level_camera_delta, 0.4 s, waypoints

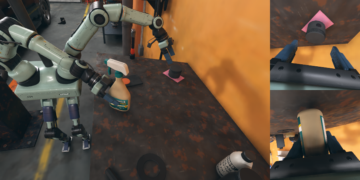R -46 479 446, 82 48 -30, 35 0 94, 59. L 250 432 760, 55 82 -18, 31 0 95, 94. Camera 559, 4 69 72, 100 -6 0

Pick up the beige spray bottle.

R500477501499501498490 L499500500
